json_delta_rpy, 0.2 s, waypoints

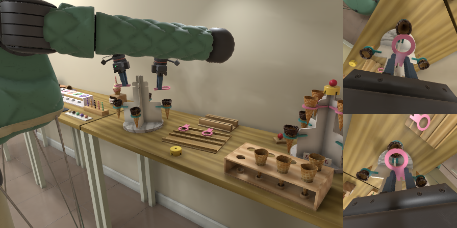R 727 52 229, -7 10 -99, -49 -87 -6, 24. L 620 214 244, 9 -10 -99, 77 64 0, 24. Base. Camera -132 -1004 555, 62 71 -33, 74 -67 -4

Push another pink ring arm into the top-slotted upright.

{"right": {"position": {"x": -0.3, "y": 24.0, "z": 11.3}, "rotation": {"roll": -1.0, "pitch": 2.1, "yaw": -15.0}, "grip": 0.00}, "left": {"position": {"x": 0.1, "y": -0.1, "z": 0.4}, "grip": 0.00}}
